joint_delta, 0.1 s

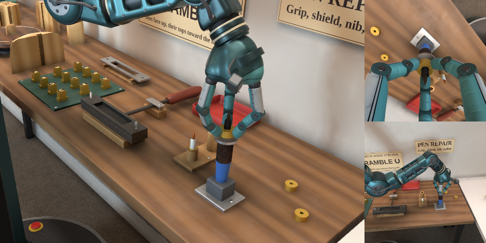R joints 13 25 85 -6 -70 -171, 567 -127 155, 0 0 -100, -92 38 0, 22, tips 0 -20 152, 17 10 152, -17 10 152. Torso joints 771. Base. Camera 622 -767 507, -18 86 -48, 97 23 5

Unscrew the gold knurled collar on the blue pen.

R494501500472494540487t500499500i501500500m499500500 B500500500
